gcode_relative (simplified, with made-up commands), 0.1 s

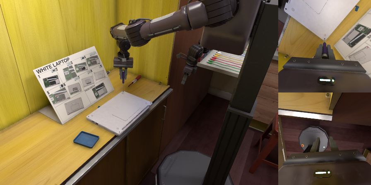R 254 -182 842, 17 3 -99, 16 -99 0, 32. L 547 74 885, 0 0 -100, 85 53 0, 15. Base. Camera -104 1006 1501, 42 -73 -54, -85 -53 5

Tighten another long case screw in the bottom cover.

T2 G91 G1 X0.4 Y-0.4 Z0.0 A0.0 B0.0 C10.9 S0.1
